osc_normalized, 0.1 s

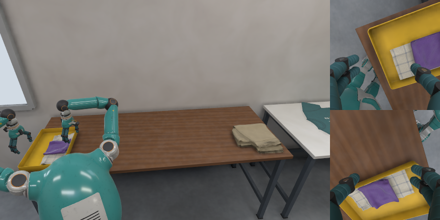R 372 -73 1000, 3 -2 -100, -67 74 -3, 89, tips 0 -54 145, 12 53 147, -12 53 147. L 431 205 999, 4 -3 -100, 67 -74 5, 89, tips 0 54 146, 12 -53 147, -12 -52 147. Base. Camera -899 2 1877, 72 -45 -52, -53 -85 0

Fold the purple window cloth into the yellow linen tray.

[-0.048, -0.084, 0.005, 0.012, 0.004, -0.041, -0.43, 0.000, 0.000, 0.000, 0.000, 0.000, 0.000, 0.000, 0.000, 0.000, -0.061, 0.029, 0.003, 0.009, 0.016, -0.038, -0.43, 0.000, 0.000, 0.000, 0.000, 0.000, 0.000, 0.000, 0.000, 0.000, 0.000, 0.000, 0.000]
